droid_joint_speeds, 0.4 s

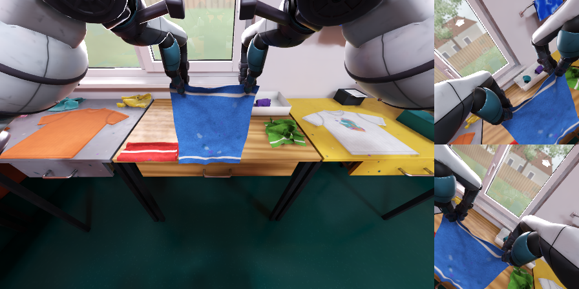R joints 121 44 -53 132 56 -100 64, 658 -80 1082, 27 6 -96, 95 16 27, 0, tips 21 51 154, 30 67 155, 6 63 155. L joints 117 43 -48 132 56 -103 60, 659 95 1083, 27 -4 -96, -95 16 -27, 0, tips 22 -46 154, 30 -62 155, 6 -59 154. Torso joints 264. Base. Head 0 42. Camera 266 0 1219, 74 0 -67, 0 -100 0

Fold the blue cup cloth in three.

[-0.07, 0.02, -0.03, 0.01, -0.02, 0.02, -0.01, 1.00, 0.000, 0.000, 0.000, 0.000, 0.000, 0.000, 0.000, 0.000, 0.000, -0.10, 0.01, -0.05, 0.03, -0.07, 0.03, 0.01, 1.00, 0.000, 0.000, 0.000, 0.000, 0.000, 0.000, 0.000, 0.000, 0.000, 0.000, 0.000, 0.000, 0.000, 0.00, 0.00]
